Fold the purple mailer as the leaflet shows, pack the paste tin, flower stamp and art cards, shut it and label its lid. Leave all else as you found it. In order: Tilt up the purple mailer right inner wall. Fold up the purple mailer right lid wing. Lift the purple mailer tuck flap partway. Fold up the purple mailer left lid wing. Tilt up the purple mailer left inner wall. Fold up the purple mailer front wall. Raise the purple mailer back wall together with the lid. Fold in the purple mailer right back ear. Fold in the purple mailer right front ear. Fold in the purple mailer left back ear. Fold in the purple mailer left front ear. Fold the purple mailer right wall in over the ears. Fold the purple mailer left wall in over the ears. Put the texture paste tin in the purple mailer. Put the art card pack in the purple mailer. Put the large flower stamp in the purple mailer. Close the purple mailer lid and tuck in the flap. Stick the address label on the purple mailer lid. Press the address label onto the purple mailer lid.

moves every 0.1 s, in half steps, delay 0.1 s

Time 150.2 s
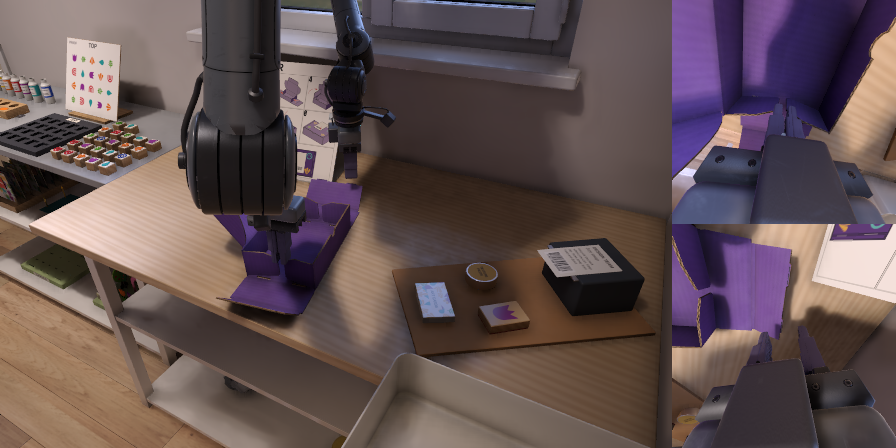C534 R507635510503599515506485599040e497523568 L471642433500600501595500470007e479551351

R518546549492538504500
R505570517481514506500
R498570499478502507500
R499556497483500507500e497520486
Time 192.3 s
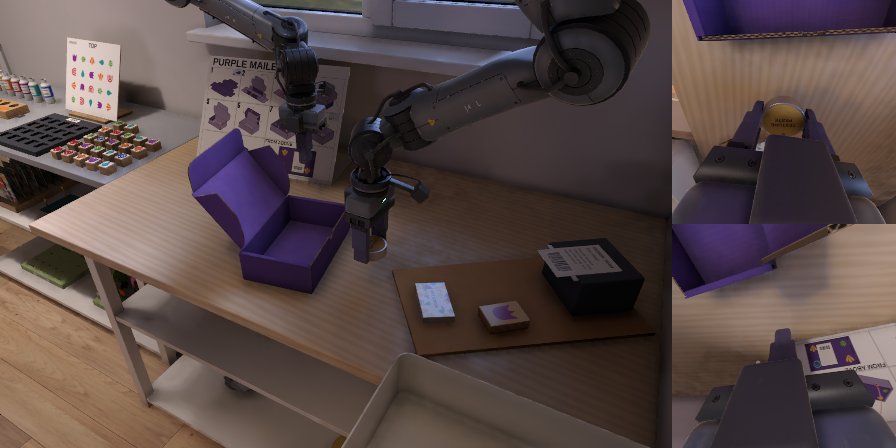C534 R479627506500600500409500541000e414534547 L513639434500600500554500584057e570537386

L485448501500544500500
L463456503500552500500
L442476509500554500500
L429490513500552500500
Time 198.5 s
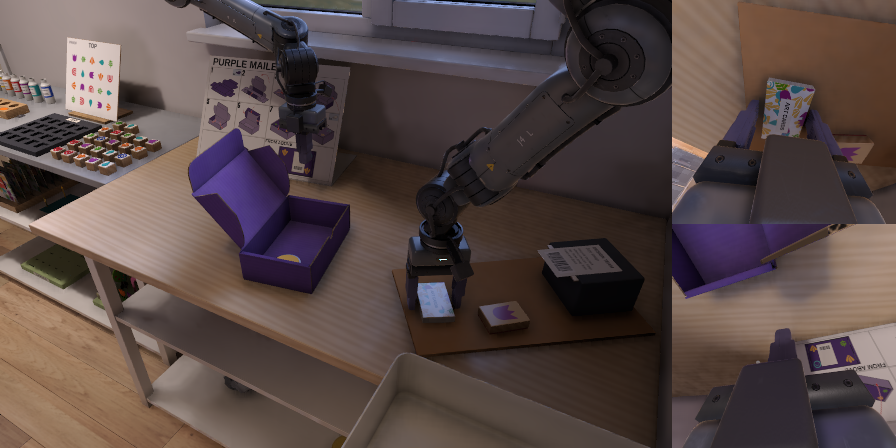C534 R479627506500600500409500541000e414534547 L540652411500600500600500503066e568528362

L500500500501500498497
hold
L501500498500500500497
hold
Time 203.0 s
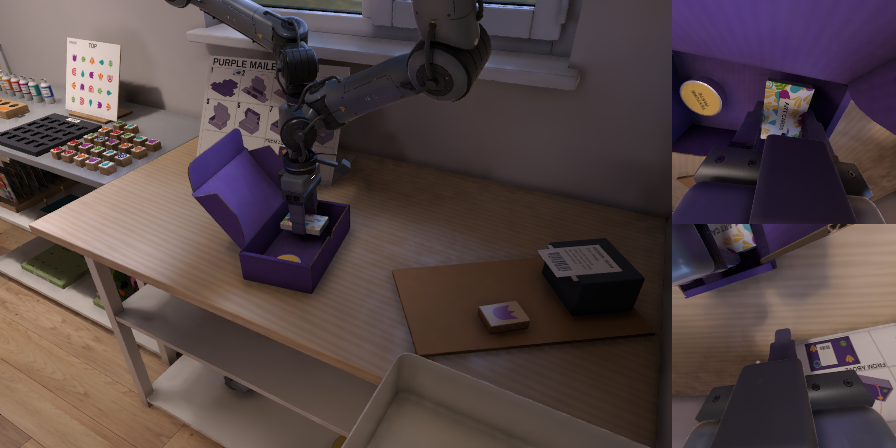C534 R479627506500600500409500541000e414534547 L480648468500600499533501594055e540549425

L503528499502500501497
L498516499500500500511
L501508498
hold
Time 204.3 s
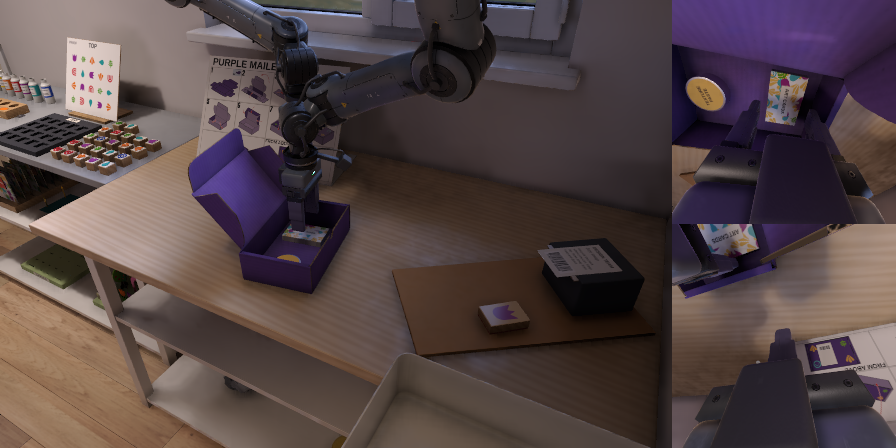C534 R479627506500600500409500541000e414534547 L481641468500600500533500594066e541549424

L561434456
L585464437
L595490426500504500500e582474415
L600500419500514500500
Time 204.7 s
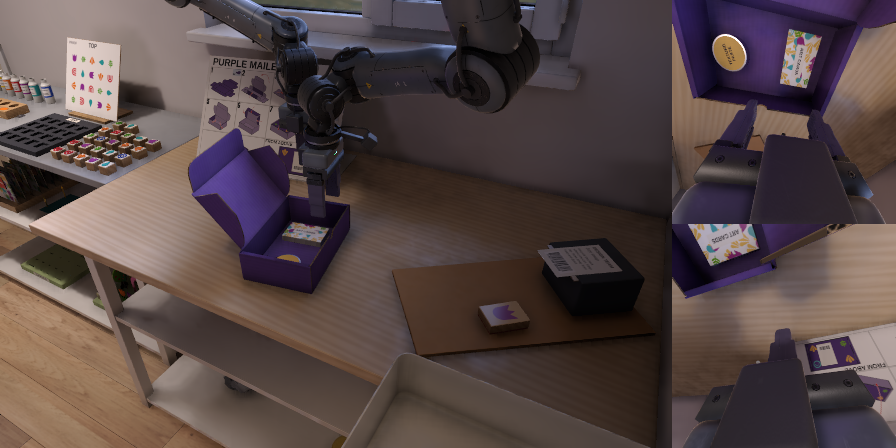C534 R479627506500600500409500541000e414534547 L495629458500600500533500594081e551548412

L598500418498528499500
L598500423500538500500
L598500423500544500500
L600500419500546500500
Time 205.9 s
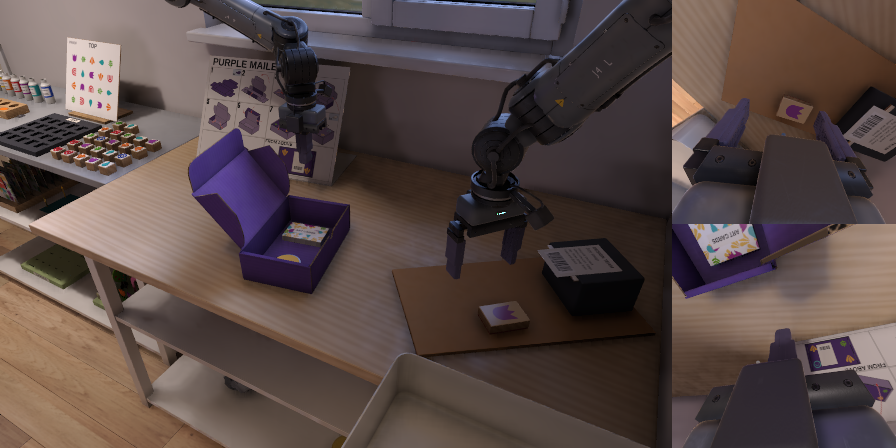C534 R480627506500600500409500541000e414534547 L562630404500600500596500526094e577506350

L534584472500518500500
L512562491
L503522497
L501504496
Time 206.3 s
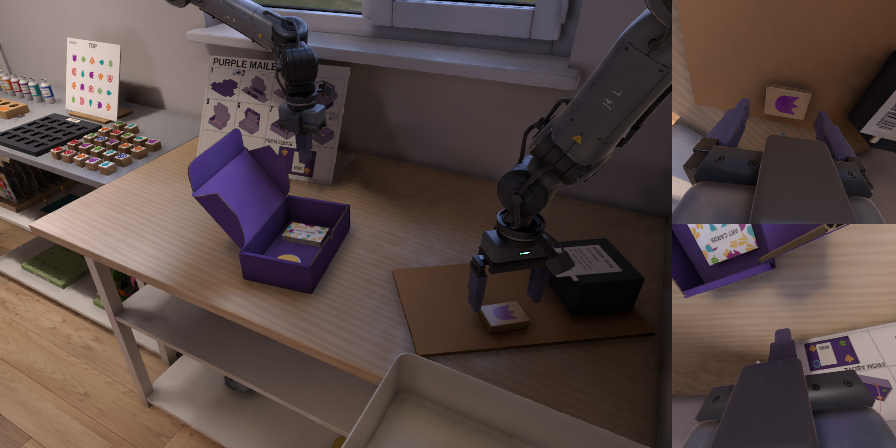C534 R479627506500600500409500541000e414534547 L567642400500600500598500518094e577511353

hold
hold
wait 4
L502498501
hold
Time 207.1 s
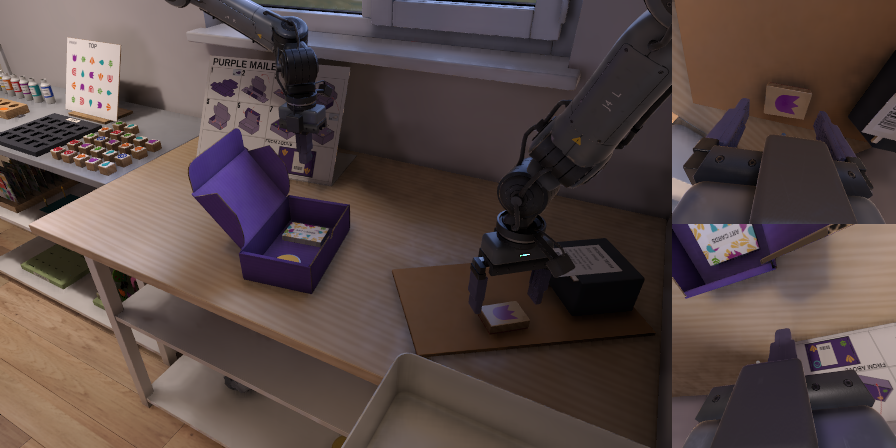C534 R479627506500600500409500541000e414534547 L567642400500600500598500519094e576511353

hold
hold
L503516503
L507532505500500500497
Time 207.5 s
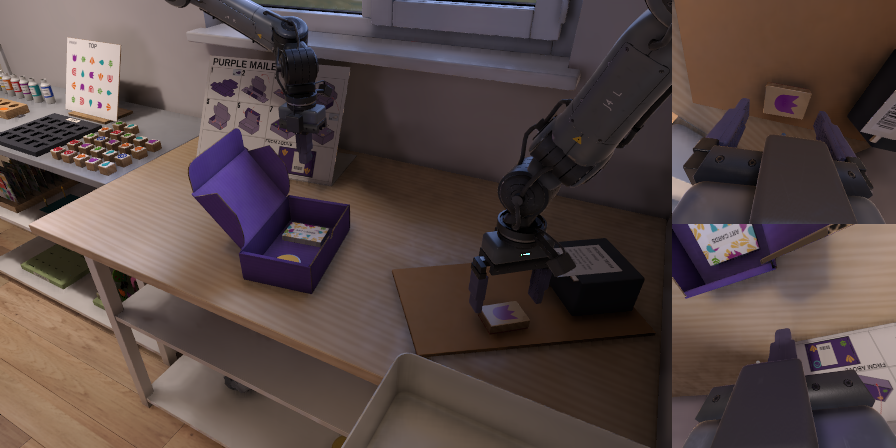C534 R479627506500600500409500541000e414534547 L567642400500600500598500519094e577511353

L504542506
L502544501500500500497
L498532499500500500497
L500516500500500500497
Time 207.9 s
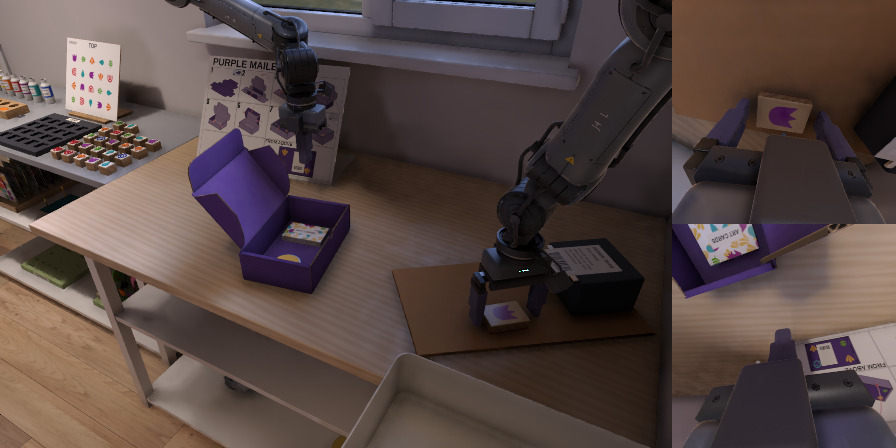C534 R479627506500600500409500541000e414534547 L568651401500600500598500519092e576517358

L500504500500500500497
L500500500
L500500500500500500497
hold
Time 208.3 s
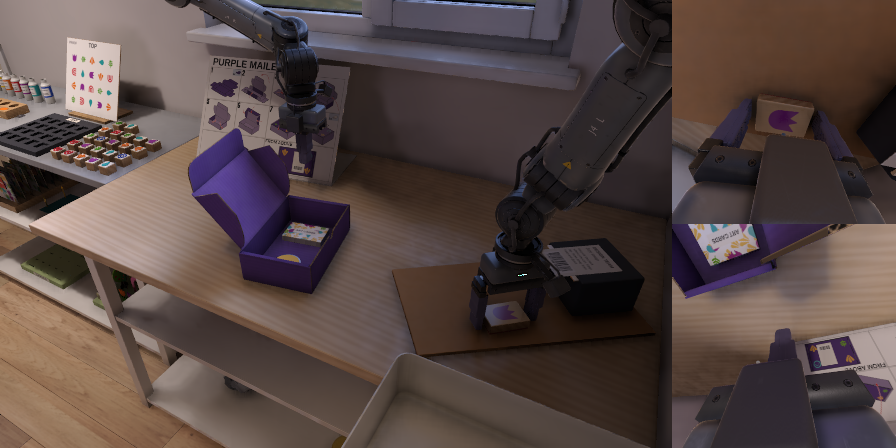C534 R479627506500600500409500541000e414534547 L568652401500600500598500519085e575518359

L500500500500500500497
hold
L500500500500500500497
hold
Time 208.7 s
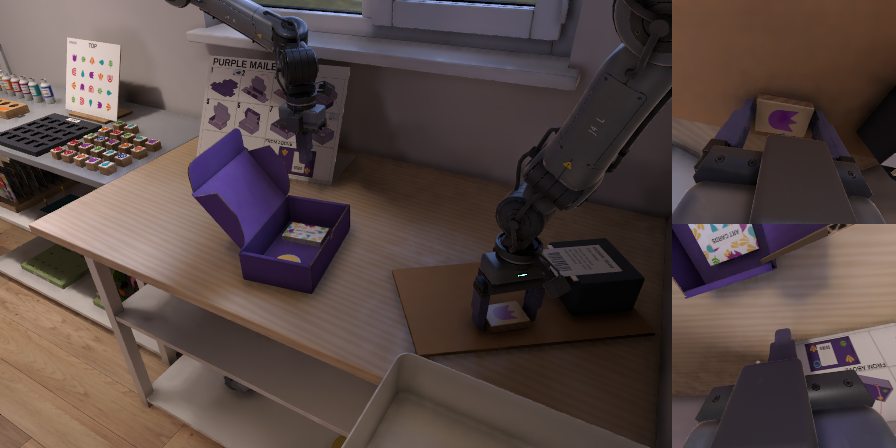C534 R479627506500600500409500541000e414534547 L568652401500600500598500519079e575518359

L500500500500500500497
hold
L500500500500500500497
hold
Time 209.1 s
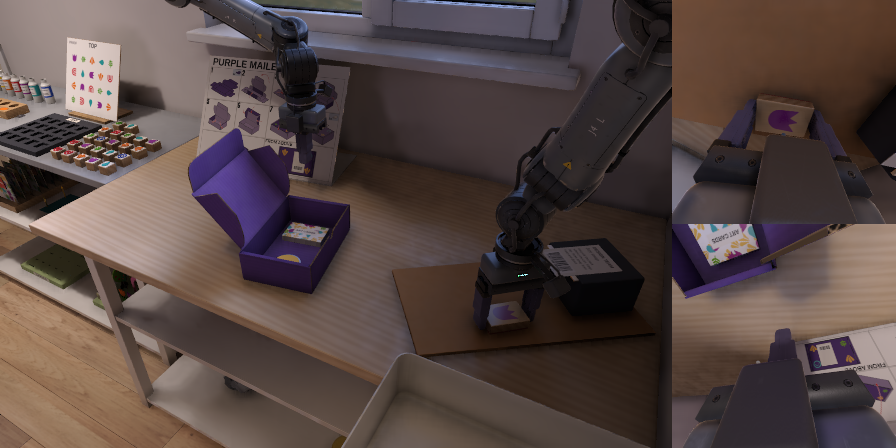C534 R479627506500600500409500541000e414534547 L568652401500600500598500519073e575518359

L500500500500500500497
hold
L500500500500500500497
hold
L500500500500500500497
L500500500500500500497
L500498500500500500497
L500490500500500500497
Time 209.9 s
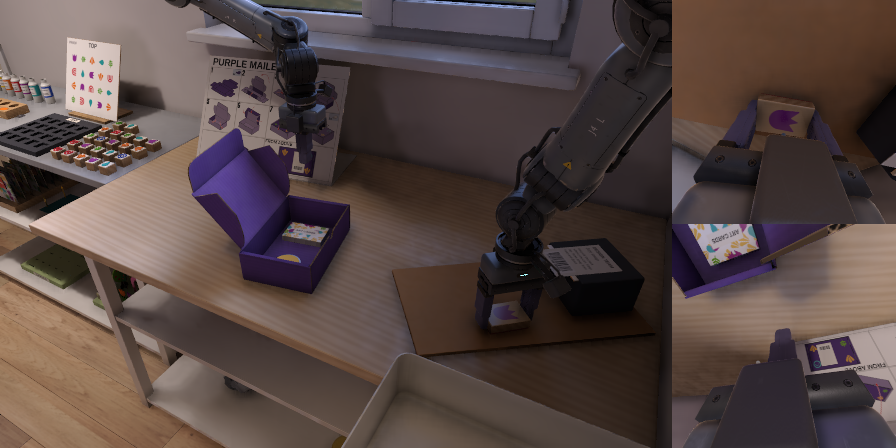C534 R479627506500600500409500541000e414534547 L568652401500600500598500519070e575518359

L500478500500500500497
L500462500500500500497
L500450500500500500497e501472473
L502444501500500500497
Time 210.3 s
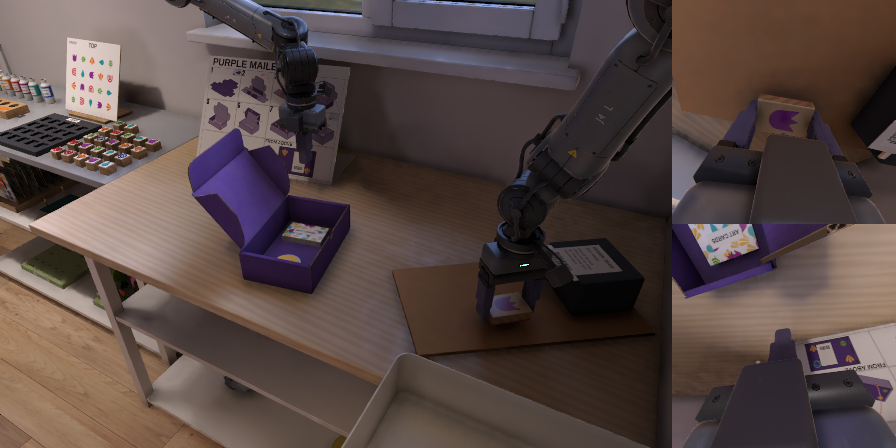C534 R479627506500600500409500541000e414534547 L568646401500600500598500519070e576515357

L501448498500500500497
L500468500500500500497
L498490499500500500497
L500500500500500500497
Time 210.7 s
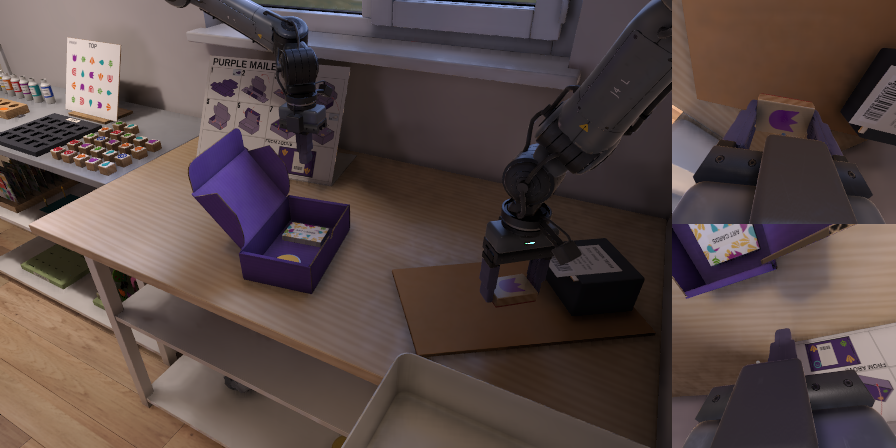C534 R479627506500600500409500541000e414534547 L568637401500600500598500519070e577509351

L500500500500500500497
L497494503500500500497
L478464513500508500497
L457438525500516500497
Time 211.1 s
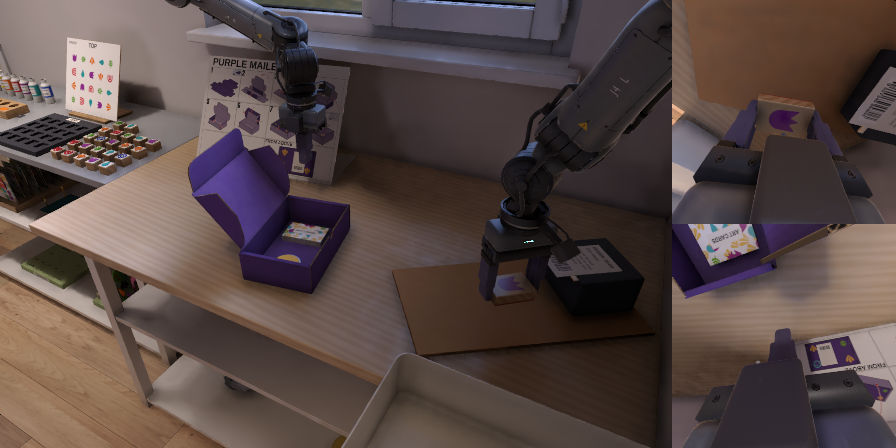C534 R479627506500600500409500541000e414534547 L567636401500600500598500518070e577509351

L430454541500518500497
L407486556500520500497
L392502563500520500497
L393502561500518500497
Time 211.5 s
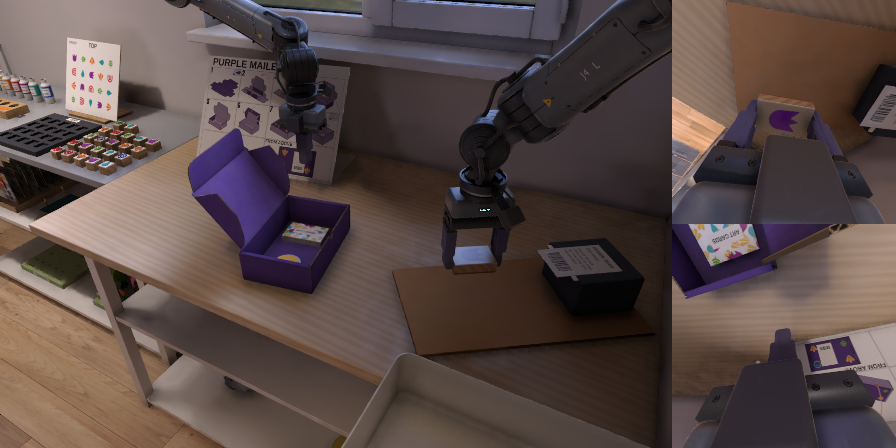C534 R479627506500600500409500541000e414534547 L550628411500600500600500503070e576510352

L395500560500518500497
L395502562499520502497
L395502562499520502497
L397502561500518500500
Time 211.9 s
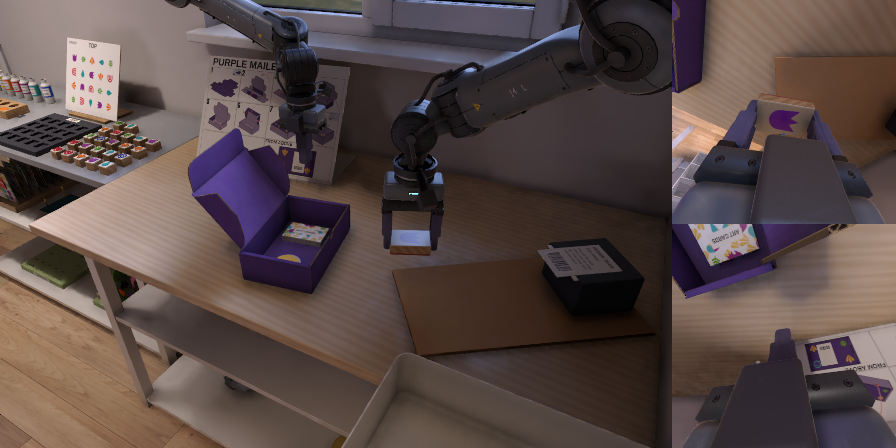C534 R479627506500600500409500541000e414534547 L527628425500600500599500488070e571526363

L396502558500518500500
L395500560500520500500
L395500560500520500500
L395502560500518500500
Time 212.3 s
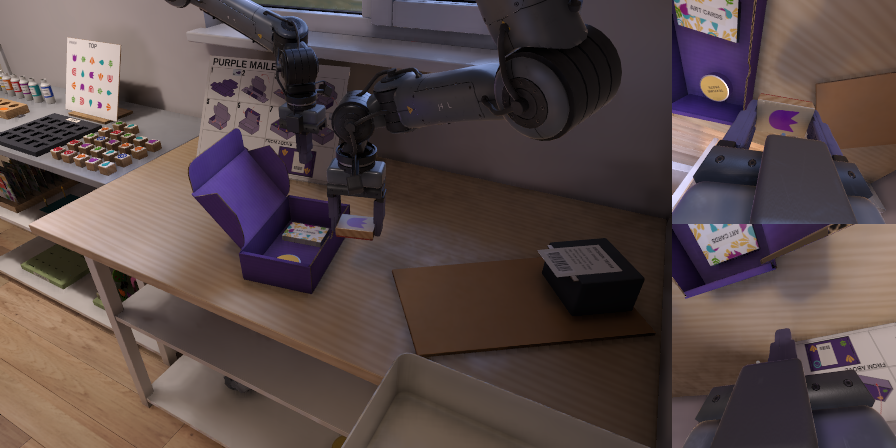C534 R479627506500600500409500541000e414534547 L504629438500600500597500474070e557542374

L395502560500512500500
L400510558
L420542545502502501500
L447576530
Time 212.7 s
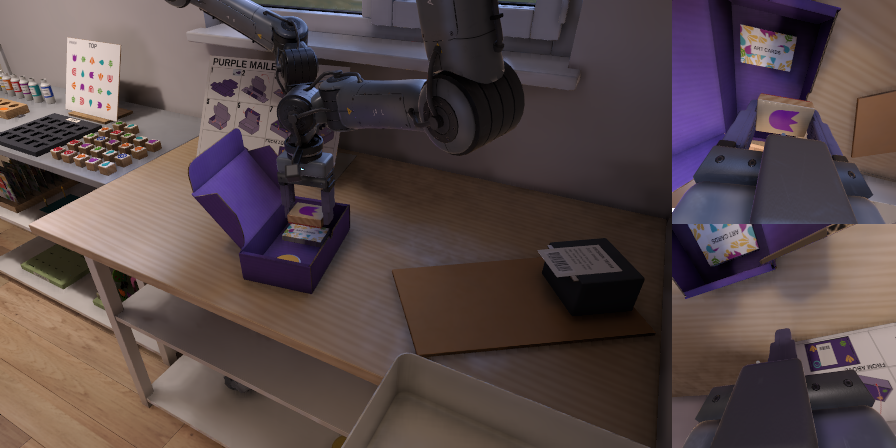C534 R479627506500600500409500541000e414534547 L480633452500600500594500466070e538553392

L480582514
L497572503
L503558497
L503544499500500500500
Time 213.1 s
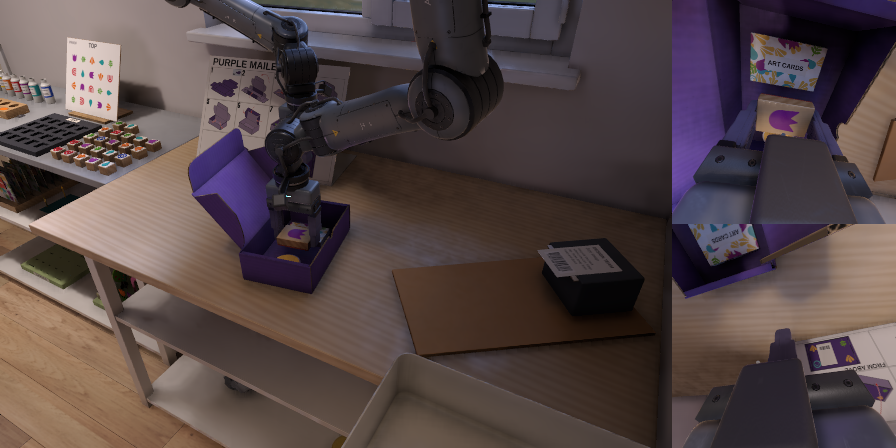C534 R479627506500600500409500541000e414534547 L477648454500600500594500466070e538553402

L502528501
L501516498500500500511
L503506499
hold
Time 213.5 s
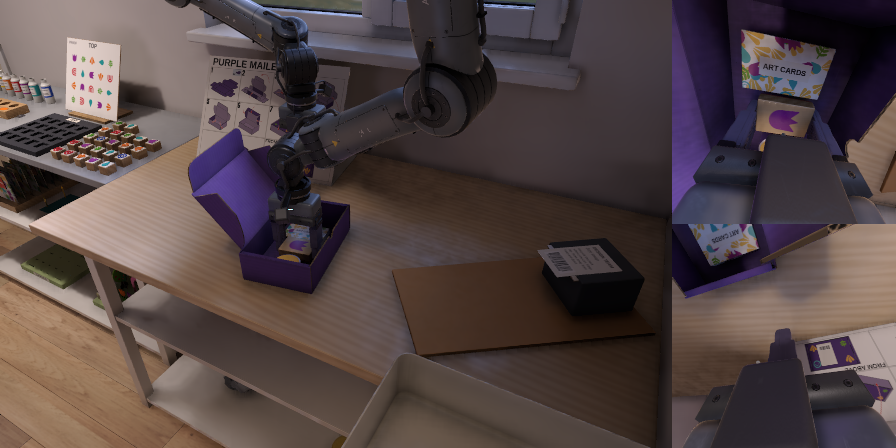C534 R479627506500600500409500541000e414534547 L477653454500600500594500466070e537553405

hold
L498496499
L498478499
L500454500
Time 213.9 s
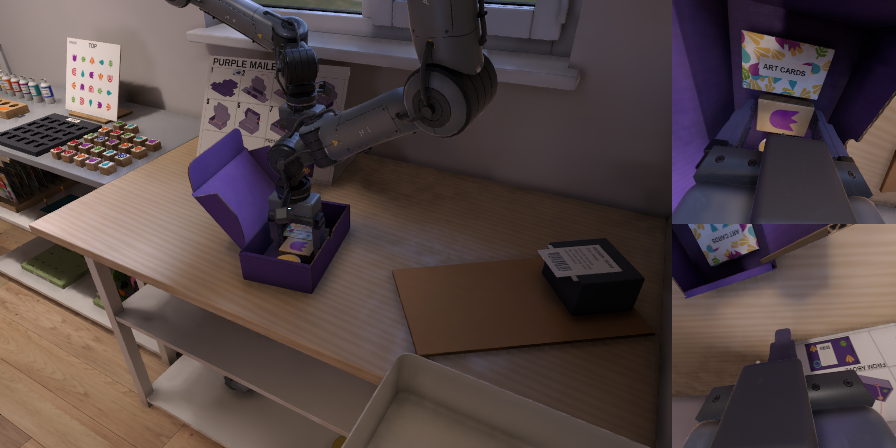C534 R479627506500600500409500541000e414534547 L477652454500600500594500466081e537553405

L503426499
L503410492500500500497
L502416465501500503500
L500436434501500504500e527488437
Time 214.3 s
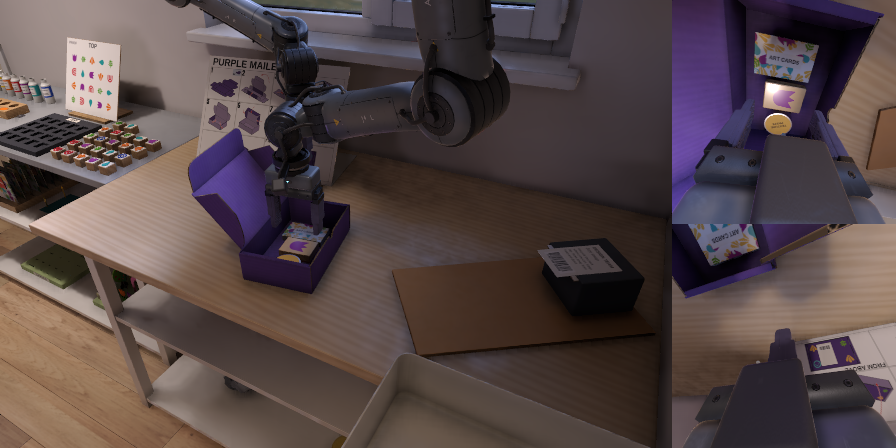C534 R479627506500600500409500541000e414534547 L477635452499600501594501466081e538553396

L487462408501500504497e548480460
L469484397502500505497e561478490
L457492389502500507500
L455486394502500507497
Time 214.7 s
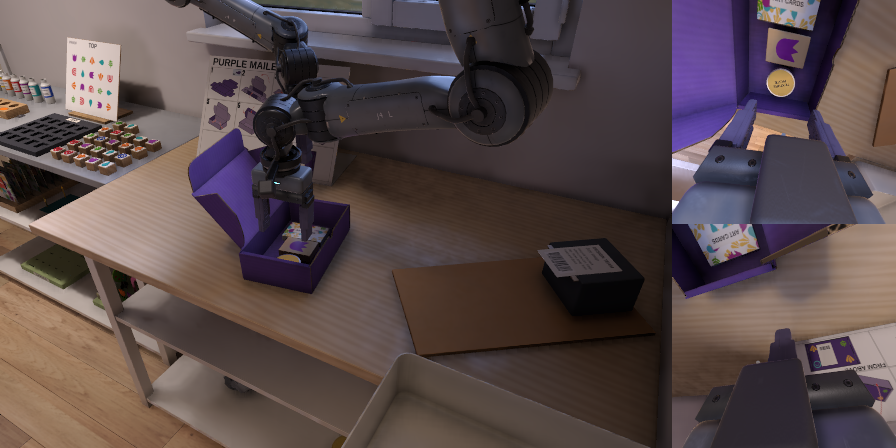C534 R479627506500600500409500541000e414534547 L473628432495600502594505466075e548549388

L445462418502500507500
L431438445502500507497
L422420480502498507500
L422414510502498505497
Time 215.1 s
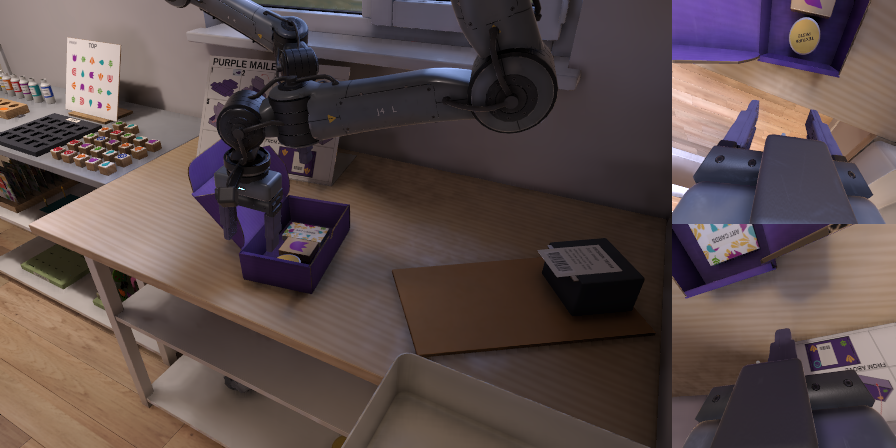C534 R479627506500600500409500541000e414534547 L457615417489599504594511467069e550549394

L418422532501500504500
L414434543500500506497
L408448554502500507500
L410464565504500506497
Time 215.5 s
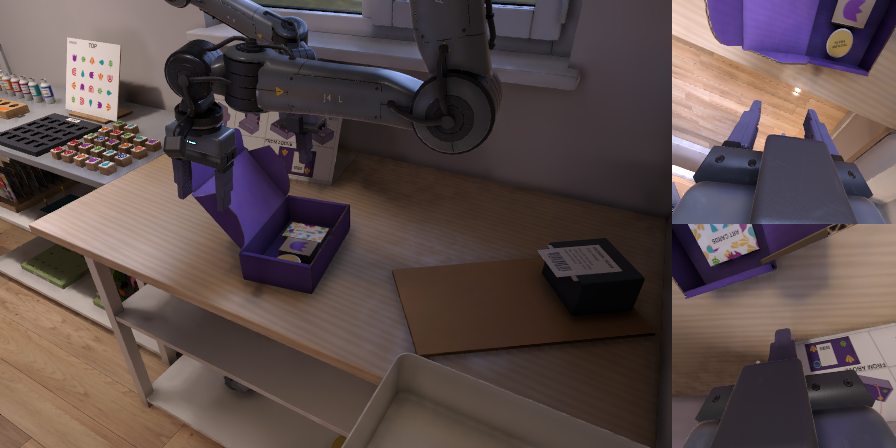C534 R479627506500600500409500541000e414534547 L439600426485599505593516467063e531554392

L423476583504500506500
L444482597502500507497
L481492606502500507500
L516502610502500505497
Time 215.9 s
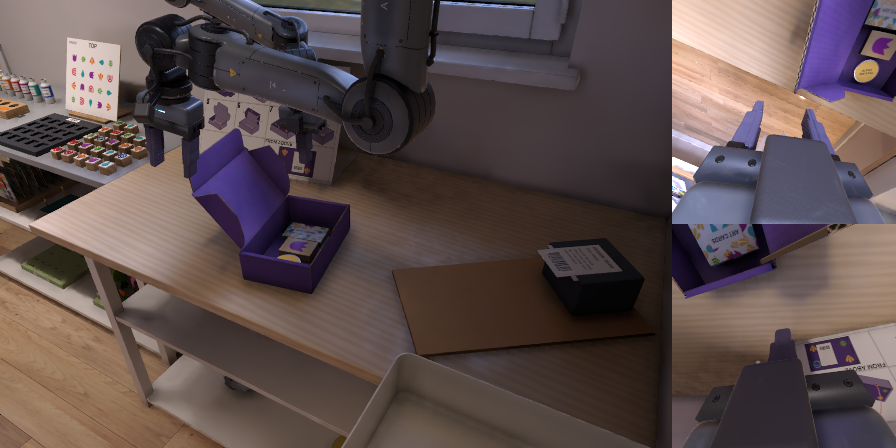C534 R479627506500600500409500541000e414534547 L426596443481598506592520467057e516556395

L537510609504500506500
L537510598504500508497
L525506560
L511500523502500501497
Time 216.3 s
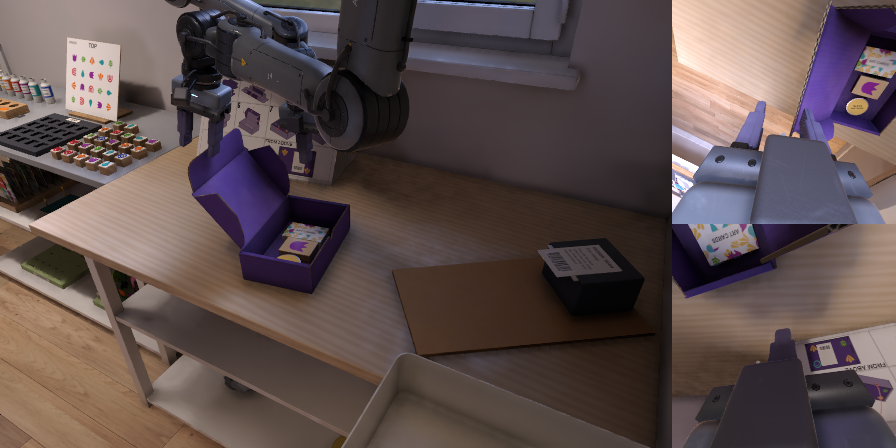C534 R479627506500600500409500541000e414534547 L433598465476597508591525467051e508555395

L502500505
L502500501501500498497
L500500500
L500500500500500500497
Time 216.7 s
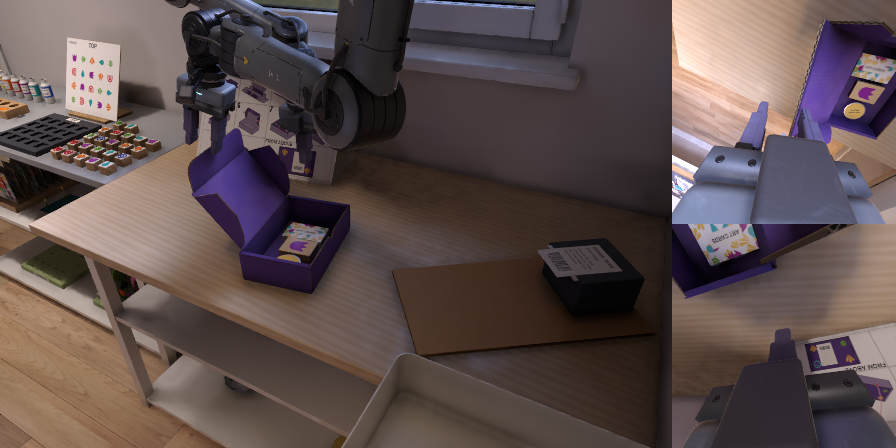C534 R479627506500600500409500541000e414534547 L434598467477597508591524468045e507555396

hold
L501500498500500500497
hold
L500500500500500500497
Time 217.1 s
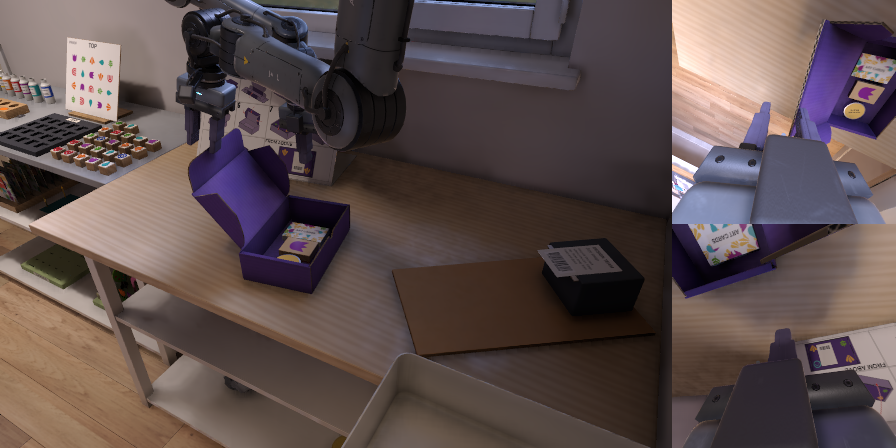C534 R479627506500600500409500541000e414534547 L434598467477597508591525468039e507555396

hold
L500500500500500500497
hold
L500500500500502500497
